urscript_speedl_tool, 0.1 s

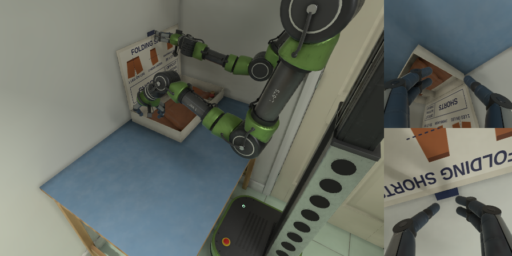R -162 398 1220, -86 -5 50, -49 -18 -85, 29, tips 0 -24 146, 12 22 146, -12 22 146. L -168 593 788, -8 92 39, -99 -5 -9, 60, tips 0 39 146, 12 -38 146, -12 -38 147. Base. Camera 822, 1 65 76, 100 -2 0

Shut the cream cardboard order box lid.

speedl(in_tool([-0.004, 0.005, -0.009, -0.01, 0.06, 0.03]), a=5) # right
rq_move(194) # right
set_thumb([0.000, 0.000, 0.000]) # right
set_index([0.000, 0.000, 0.000]) # right
set_middle([0.000, 0.000, 0.000]) # right
speedl(in_tool([-0.134, 0.075, 0.072, -0.11, -0.37, -0.15]), a=5) # left
rq_move(134) # left
set_thumb([0.000, 0.000, 0.000]) # left
set_index([0.000, 0.000, 0.000]) # left
set_middle([0.000, 0.000, 0.000]) # left
set_base([0.000, 0.000, 0.00])
